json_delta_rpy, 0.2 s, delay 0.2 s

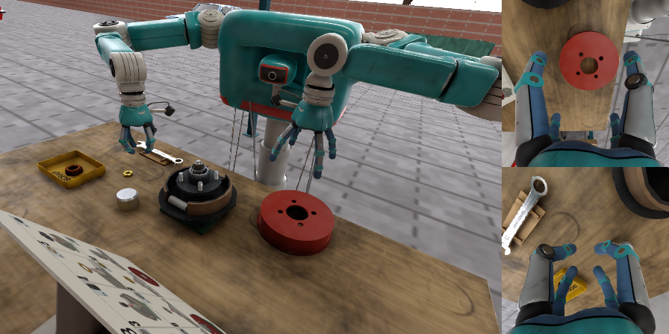R 420 -264 130, 0 0 -100, 100 -7 0, 40, tips 0 -26 123, 27 0 123, 0 27 123, -27 0 123. L 358 181 220, -1 0 -100, -78 -63 1, 126, tips 0 73 123, 72 0 123, 0 -72 123, -73 0 123. Base. Camera 872 271 488, -78 -33 -53, -44 89 9

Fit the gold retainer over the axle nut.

{"right": {"position": {"x": -0.7, "y": -27.5, "z": -28.9}, "rotation": {"roll": 0.1, "pitch": 0.0, "yaw": 6.3}}}
